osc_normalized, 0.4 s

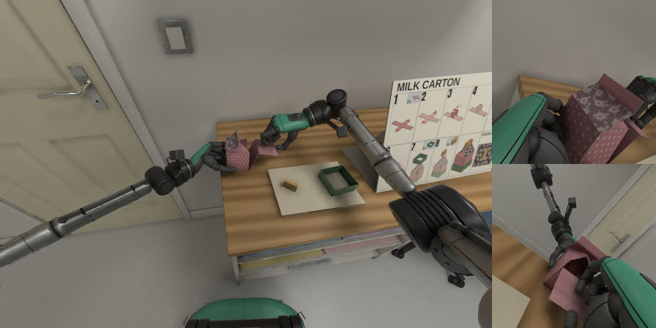R 556 -94 60, -4 43 -90, -11 90 43, 14, tips 17 27 106, 17 67 107, 6 44 74, -10 40 66, -21 39 60. L 540 28 32, 9 -91 -40, -99 -3 -16, 45, tips 14 -7 124, 15 -91 126, 7 -43 70, -10 -41 62, -21 -40 56. Base. Head -2 41. Camera 140 -3 449, 67 -2 -74, -3 -100 0

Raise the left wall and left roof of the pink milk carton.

[0.029, -0.229, 0.019, -0.057, -0.012, -0.001, 0.71, 0.000, 0.000, 0.000, 0.000, 0.000, 0.000, 0.000, 0.000, 0.000, 0.000, 0.000, 0.000, 0.000, 0.000, 0.000, 0.000, 0.000, 0.000, 0.000, 0.000, 0.000, 0.09, 0.000, 0.000, 0.000, 0.000, 0.000, 0.000, 0.000, 0.000, 0.000, 0.000, 0.000, 0.000, 0.000, 0.000, 0.000, 0.000, 0.000, 0.000, 0.000, 0.000]
